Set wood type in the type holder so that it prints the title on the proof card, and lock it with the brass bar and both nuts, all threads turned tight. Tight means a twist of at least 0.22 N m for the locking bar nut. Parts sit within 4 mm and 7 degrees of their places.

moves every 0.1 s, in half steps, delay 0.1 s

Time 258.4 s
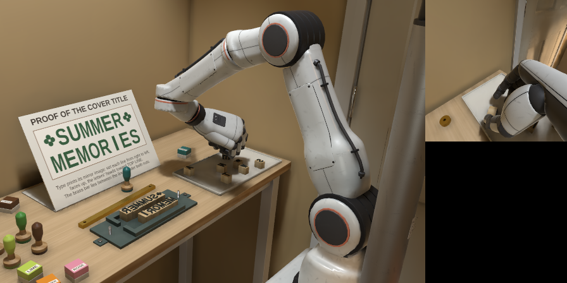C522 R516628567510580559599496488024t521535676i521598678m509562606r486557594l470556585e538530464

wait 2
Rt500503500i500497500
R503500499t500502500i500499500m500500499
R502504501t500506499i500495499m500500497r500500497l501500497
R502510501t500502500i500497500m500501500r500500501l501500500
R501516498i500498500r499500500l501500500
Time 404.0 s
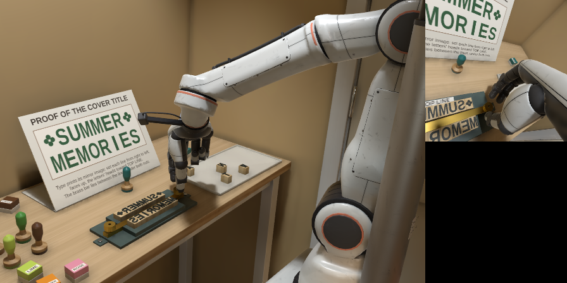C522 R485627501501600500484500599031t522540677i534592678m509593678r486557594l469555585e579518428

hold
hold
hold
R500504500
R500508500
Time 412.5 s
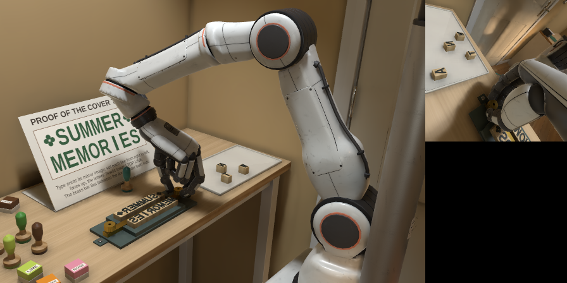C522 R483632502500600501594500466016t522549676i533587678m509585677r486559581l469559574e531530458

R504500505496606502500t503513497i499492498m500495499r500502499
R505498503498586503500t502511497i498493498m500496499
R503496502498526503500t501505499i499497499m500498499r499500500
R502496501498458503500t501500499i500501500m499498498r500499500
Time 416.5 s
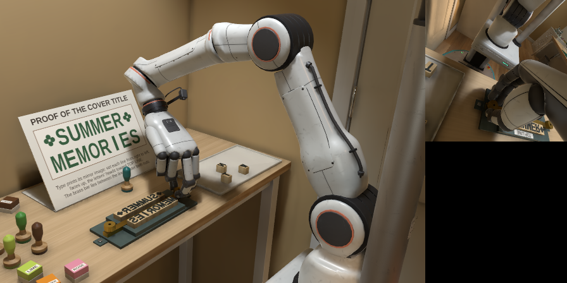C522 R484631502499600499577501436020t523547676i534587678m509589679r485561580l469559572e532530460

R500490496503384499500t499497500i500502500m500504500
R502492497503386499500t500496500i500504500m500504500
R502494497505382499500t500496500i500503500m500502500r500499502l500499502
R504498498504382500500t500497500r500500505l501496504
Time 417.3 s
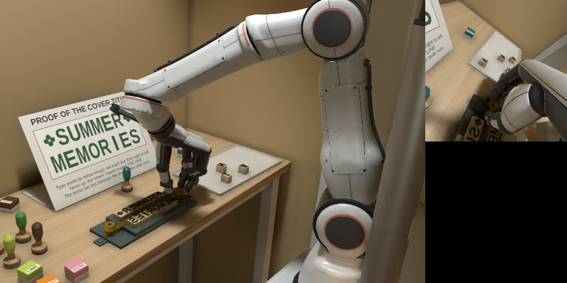C522 R483631501500600499557501582029t522542676i534591678m509592678r486558587l469557579e555519438

R504504500503408502500t500503500i500496500m500495500l501500502
R504500500503428502500t500501500i500499500m500499500l501500500
R503498499501488503500t501508497i499496498m499497498r500500497l501500498
R501498498501552503500t502515495i499493497m499495497r500500496l501501496
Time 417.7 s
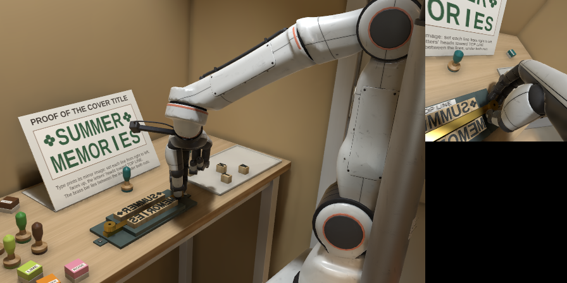C522 R484632501500600499491501600019t521546676i534587678m509587678r486557594l470556584e573518431

R498502499500588500500t501513496r500500496
R497500501499602497500t502516495i498491497m500493497r500500496l501501496
R498500503499608497500t504517495i498490497m500493497r500500496l501501497
R499502502497612498500t504518495i498489497m500492497r500501496l501501497
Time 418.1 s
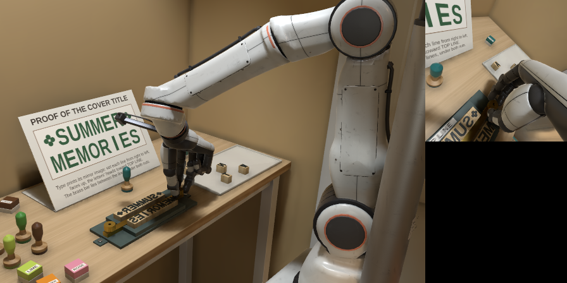C522 R484632501499600500555501583015t520550675i534586677m508585676r486557588l470557579e553519439

R499502502497614498500r500501496l500501497
R500500504497616498500t504516495i498490497r500501496l500501497
R500500504497618498500t504514496i498491497m500494498r500501496l500501497
R502502504496616500500t504512496i498492497m500495498r500501496l500501497
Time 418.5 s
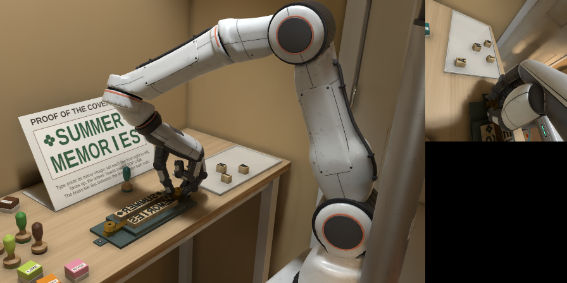C522 R483632502499600501599501511014t520550675i534586678m508585677r486558583l470558575e534527451

R502502504496618500500t503510497i498493498m500496499l500501497
R504500505496616500500t503510497r499502498
R504500505496604502500t503510497m500497499
R505498503496586502500t503508498i498494498
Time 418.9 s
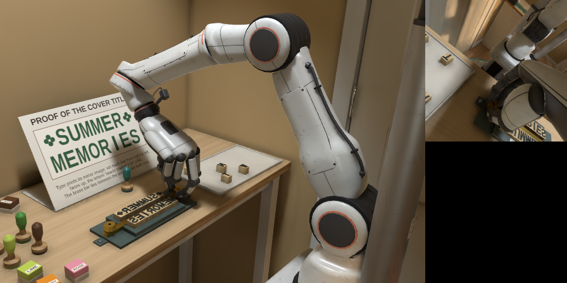C522 R483632502501600501571500430015t520549675i534586678m508585677r486560580l469559572e532531462

R503498502498526503500t501503499i499497499m500498499r501500500
R501496498498458503500t501500500i500501500m499497499r501499500
R499492497501414503500t500499500i501501500m500498499
R499488497502392501500t499499500i501502500m500501500
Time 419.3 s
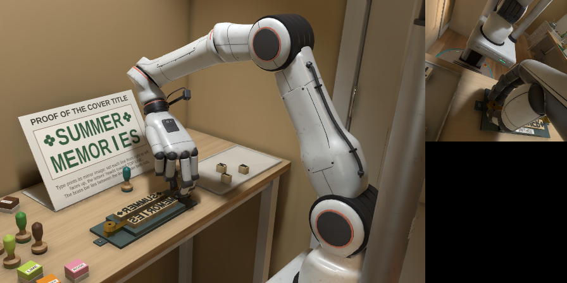C522 R484632502499600499569500428018t521547676i534587678m508586677r486559580l469559572e532531461

R500488496503382499500t499498500i500502500m500502500
R502490497504382500500t500496500i500504500m500504500
R502494497504382500500r500499502l500499502
R504496498504382498500t501496500m500503500l500499504
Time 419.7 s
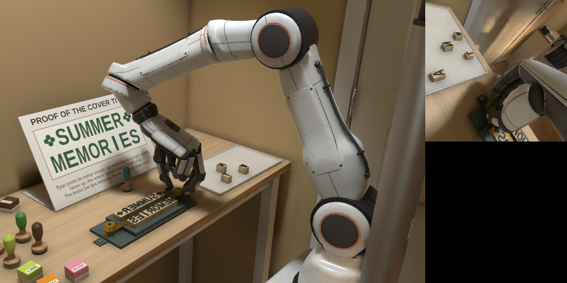C522 R483630502498600499600502507024t520545676i534590678m508589677r487559580l469559572e538525448

R503500499504382498500m500502500r499498508l500498504
R503504499504384500500t501500501i499498500m500499500r499499512l501497511
R504504498503390502500t500503501i499495500m501496500
R505506499503396502500
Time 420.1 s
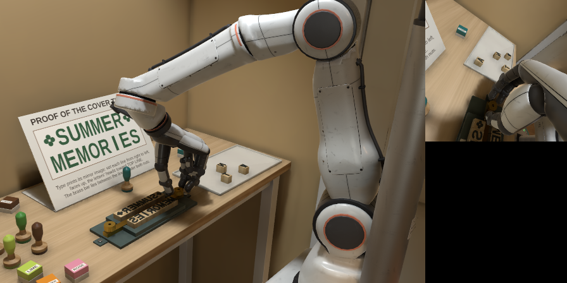C522 R483631502500600499565501576028t521542676i534591678m508591678r486557588l469557578e552520439

R505504499503402502500t500505500i500495500m500496500
R505502499502410504500t500503499i500499500m500499500l501500500
Rt500509497i500496498m499497498r500500497l501500497
R503498499502522501500t501514495i499493497m500494497r500500496l501501496
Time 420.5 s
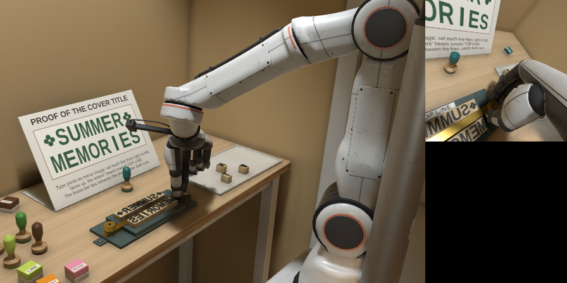C522 R484632501500600499492501600019t522547676i534587678m509587678r486557593l470555585e574518430

R498500499500572500500t501514496r500500496
R497500501500596500500t502516495i498491497m500493498r500500496l501501496
R497500501498608499500t503517494i498490497m499492497r500500496
R496500502498614496500t507517495r500501496l501501497
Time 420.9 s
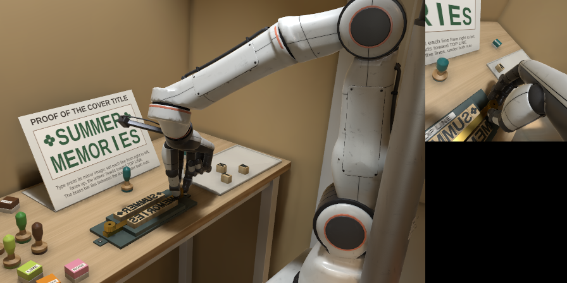C522 R484632501498600500545501589015t516550675i534586677m509586677r486557588l470557579e556519438

R496500502498616496500t513515496r500501496l500501497
R495500504498618499500t516509499m500499500r500501496l500501497
R498500508497616501500r500501496l500501497
R499500511496618500500t511509498i498490497m501501501r500501496l500501497
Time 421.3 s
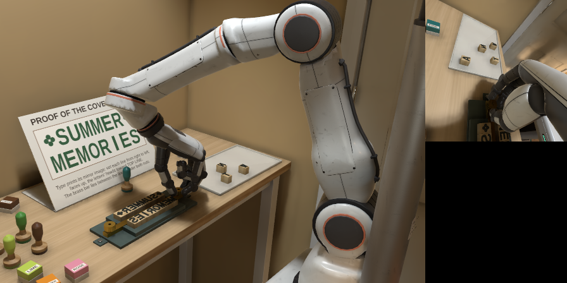C522 R484632501499600501595501532011t516552674i534587678m508581675r486558584l470558576e540524446

R500500509496614500500i498492498m501502501
R501502510496616500500t508509498r499502498l500501498
R506500510497610501500t508508498i498492498m500502501
R507500508497598501500t507507499r499502499
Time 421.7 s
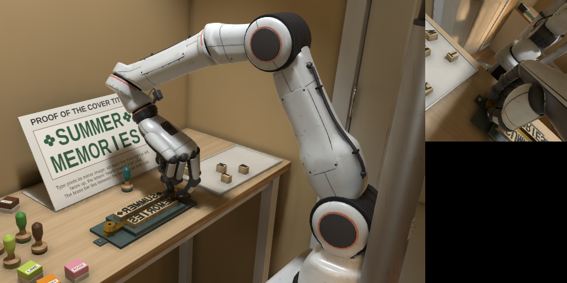C522 R483632501500600501584500446014t520550675i534588678m509583676r486559580l469559573e531531459

R508500507498572503500t507507498
R507500504498536503500
R505500503t504507498
Rt502507498
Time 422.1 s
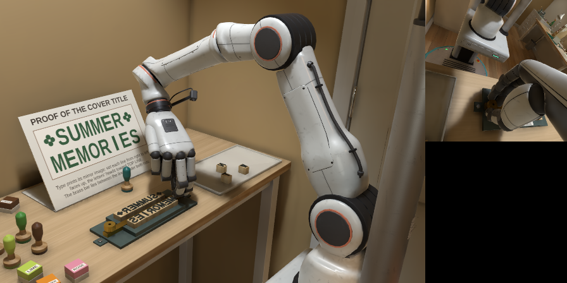C522 R483632502500600500544500410016t524548676i534587678m509584677r485561580l469560572e535531464

Rt502508498
R503498502502486501500t501505499i499495499
R504498500502454501500t500501500i500499500
R503494499502422501500t500499500i500501500m500501500
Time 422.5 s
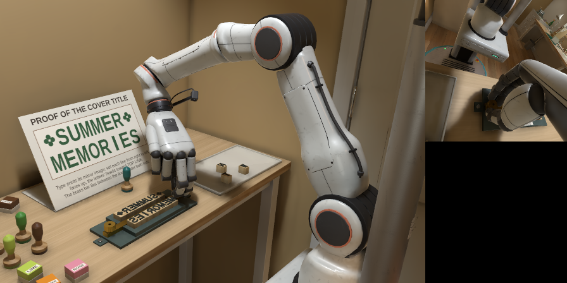C522 R483632502499600500551500414017t524548676i533587678m509585677r485561580l469560572e534531463

R501490498502400501500t500499500i500502500m500502500
R501488498503386499500t500498500i500502500m500502500
R501490498504384498500t500497500i500503500m500502500
R502492497504382498500t499495500i500504500m500505500r500499502l501498503
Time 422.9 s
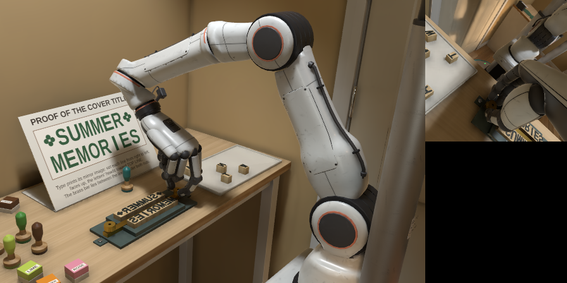C522 R483630502498600499597501474021t524546676i534589679m509587677r485561579l469560572e534528453

R502496497503382499500t498495500r500499505l500498505
R504498498504386500500m500504500r500498505l501497508
R504502498504382500500t498498500r500498509l501498507
R504504498503384502500t499505500i500494499m500496500r500498510l501498508
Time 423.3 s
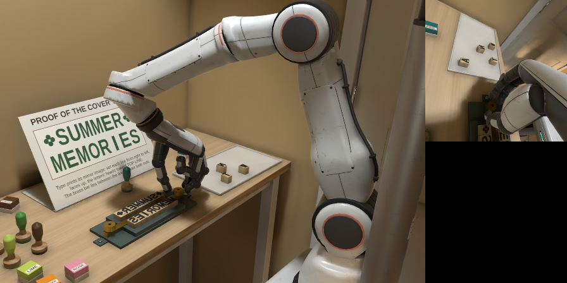C522 R483630502499600499581501559030t523541676i534593679m509592677r486559585l469556579e549520441

R504506498503392502500t499505500m500496500
R504506498503396502500i500494500
R504502500503406502500t500504500i500496500m500496500
R507502499503426502500t499501500i500499500m500499500l501500499
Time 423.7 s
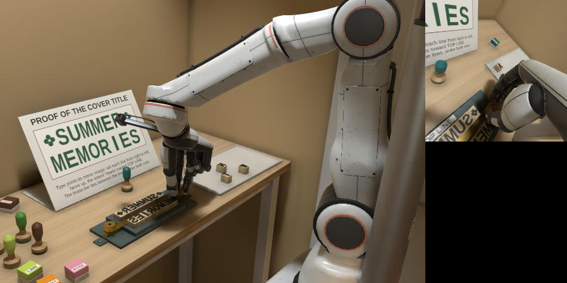C522 R483632501500600499521501598021t522546676i534587678m509589677r486557594l469555585e566518434

R504502498501488503500t500511497i499495498m500495498r500500497l501501497
R501500498501552503500t501520494i498491497m500492497r500500496l501501496
R497500501500588500500t502518494m500492497r500500496l501501496
R499500502498604499500t503515495i498490497r500500496l501501496
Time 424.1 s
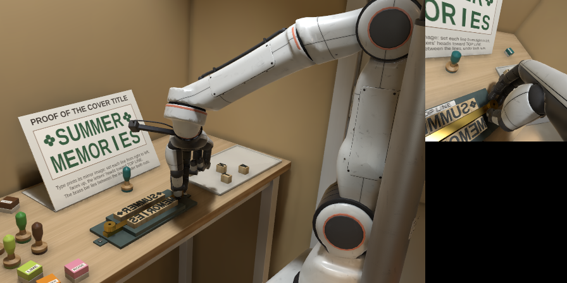C522 R484632501499600500518501598015t521550676i534586678m509586677r486557591l470556582e565518434

R499500502497608498500t505513496i499492497r500500496l501501496
R497500501497614498500t510508498i499495498m500496498r500501496
R495500504497616498500t514506499i499496499m500499500r500501496l500501497
R494500506498616499500t515503500i498495499m500502501r500501496l500501497
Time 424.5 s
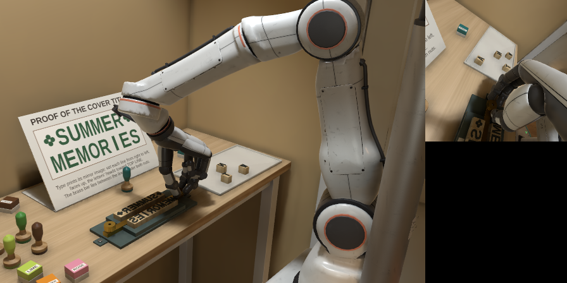C522 R484632501499600500579501561010t511553674i534586678m509581675r486557586l470557578e547521441

R498502508497618498500t511507499i498491498m500501501r500501496l500501497
R500502509496618500500t508508498i498490497r500501496l500501497
R501502510496616500500
R504502509497614501500i499493498r499502498l500501498
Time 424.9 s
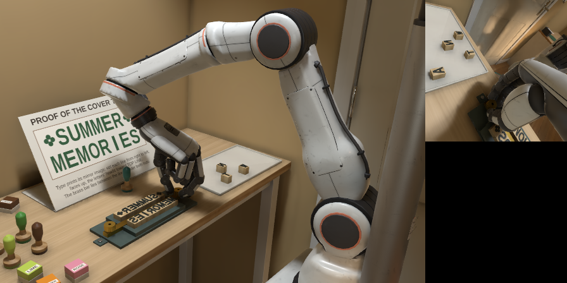C522 R483632502500600501594501466016t523549676i534587678m509584677r486559581l469559573e531530458

R503500506497606501500
R504498505496584502500t502507498
R505498503498526503500t501503499i499497499m500498499r500499500
R503496502500460504500t501500500i500501500m499497499l500499501
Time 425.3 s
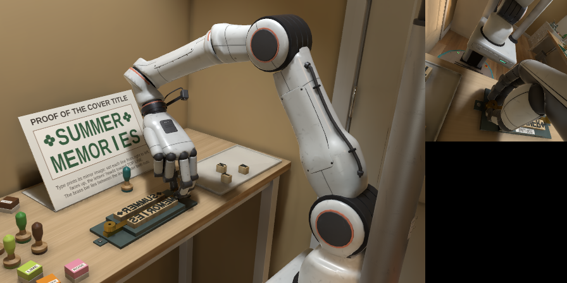C522 R484632502501600500551499414018t523548676i534586678m509588679r485560580l469559572e533531464

R501492498501414503500t500499500i500502500m500498499
R499488497502392501500t499498500i500502500m500500499
R500488496502386501500t499498500i500502500m500502499l501500500
R501490498503384499500t500496500i500504500m500504499r500500501l501500501
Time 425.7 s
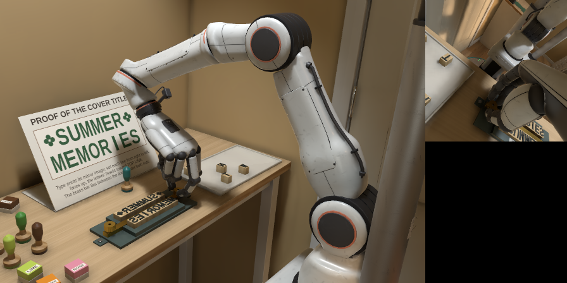C522 R483631502499600499593501464020t523546676i534588678m509586677r486559580l468558573e533529455

R503494499503382499500t499495500i500504500m500505500r500499503l501498505
R502496497503382499500m500504501r500498508l501498504
R504500498504382500500l501497505
R504504498503384502500t499501501i500498500m500500501r500500510l501499508
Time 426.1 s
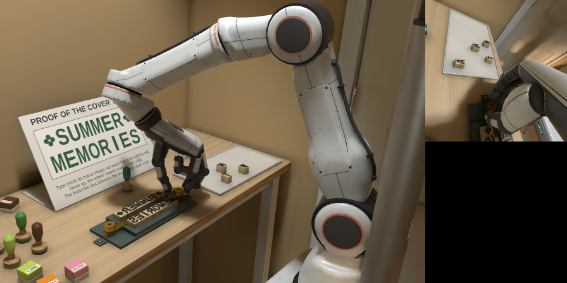C522 R483630502499600498592501540029t522542676i534592678m509591677r486558584l469557577e541523445

R504506498503390502500t499504501i500495500m500496501r500500507
R505506499503396502500i500495500
R504504500503404502500t500506500i500494500m500495500
R504504500502412504500t499504499i500498499m500498499
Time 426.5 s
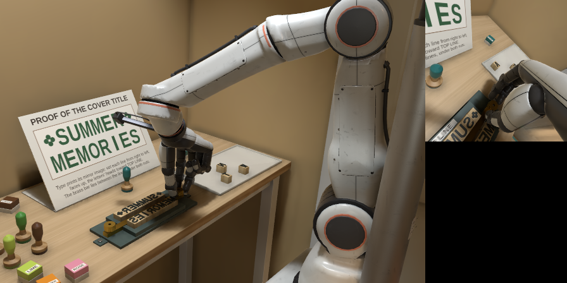C522 R484632501500600499529501596023t522545677i534589678m509589678r486557594l470556584e563518435

R505504499502454504500t499509498i499496499m500496498r500501497l500500498
R503500499502524504500t501511496i499496498m500495497r500500496l501501496
R500500500500574500500t501511497i499494498m500495498r500500496
R497500501498598499500r500500496l501501496
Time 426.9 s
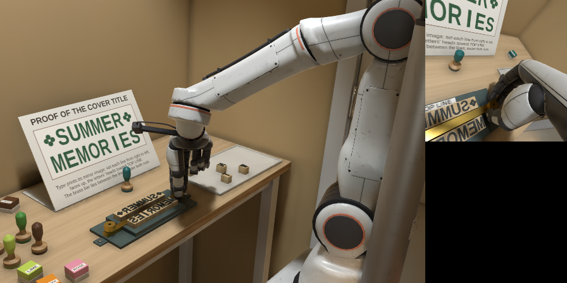C522 R484632501499600500508501600016t521549676i534586678m509586677r486557591l470556582e567518433

R497500501498608499500t502511496i499494498m500495498r500500496l501501497
R497500501498614499500t507510497r500500496l501501497
R496500502497616498500t513509498i498495499m500496499r500501496l500501497
R494500506497618498500t516507499i498493498r500501496l500500497
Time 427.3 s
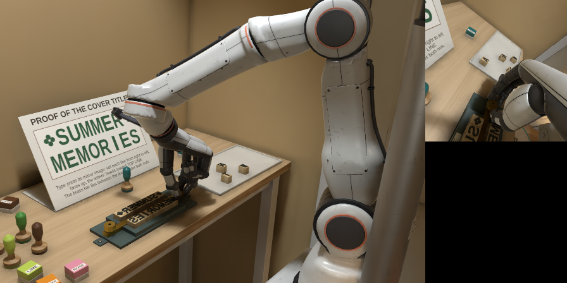C522 R484632501499600500578501562010t510553674i534587678m509582676r486557586l470558578e545522443

R492500509497620498500t511504500i498495499r500501496l500501497
R496502511498618499500
R499502513497616501500t507505499i499494498r499501497l500501497
R502502513497616501500t507504499m500501500r499502498
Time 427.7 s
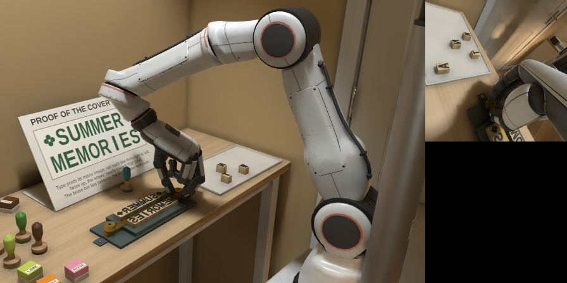C522 R483632501500600501597500477012t515552675i533588678m509582676r486558582l470559574e532529456

R505500512497610501500i500495498l500501498
R507500511496598502500i500495499r500502499
R507500508498572503500t507507499m500499500r500502499
R506498506498538503500t506511497i499495499m499493497
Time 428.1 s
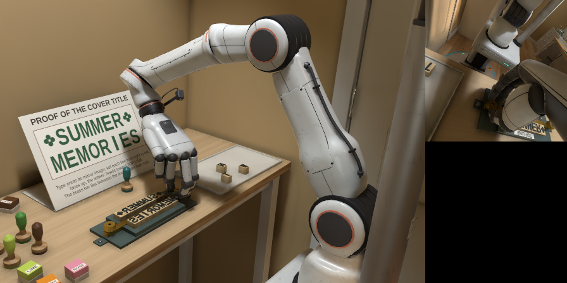C522 R483632502501600500553499415017t516550675i534587678m509588678r486560580l469560572e534531464

Rt506512497m499490496
Ri499496499
Rt507511497
R501498503501488503500t504507498i500498499m499494497
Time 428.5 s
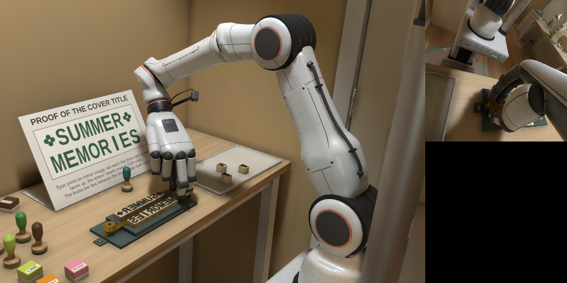C522 R484632502500600499544499410017t516549675i533586678m510589679r486561579l469560572e535531465

R502496501502456501500t501501500i500499500m500499500
R502494501503424502500t499499500i500501500m500501500
R501490498502402501500t499498500m500504501
R502486497502388501500t499498500i500502500m500504501
